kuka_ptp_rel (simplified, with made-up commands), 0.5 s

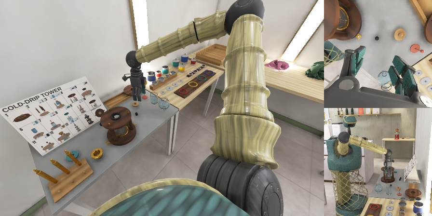R joints 137 49 31 108 -66 -64 1, 704 -360 178, 0 0 -100, 60 -80 0, 72. Torso joints 577. Camera 114 -54 670, 56 -47 -68, -64 -77 0

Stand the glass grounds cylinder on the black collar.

PTP_REL {A1 -3.38, A2 4.49, A3 -2.04, A4 -9.12, A5 -1.06, A6 -0.52, A7 -11.18}
GRIP(73.4)
